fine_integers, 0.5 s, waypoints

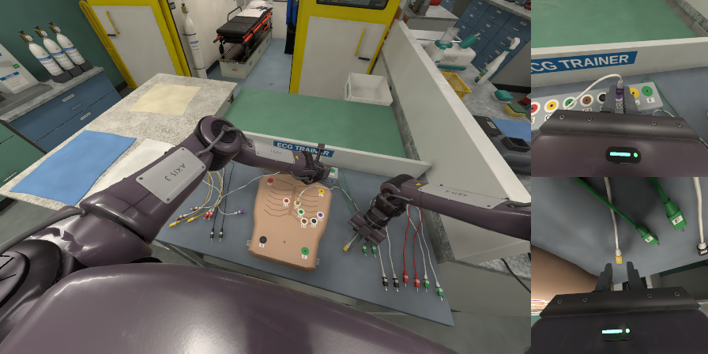R 392 -237 35, -48 32 -82, -56 -83 0, 26. L 690 -80 117, 79 -19 -58, -24 -97 -1, 12. Base. Camera 127 15 718, 58 16 -80, 26 -97 0
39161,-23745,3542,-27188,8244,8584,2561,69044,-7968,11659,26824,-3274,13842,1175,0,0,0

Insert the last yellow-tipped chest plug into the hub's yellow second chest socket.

39167,-23781,1696,-27195,8223,8615,0,69117,-7966,9325,26711,-3329,13817,0,18,-6,-2
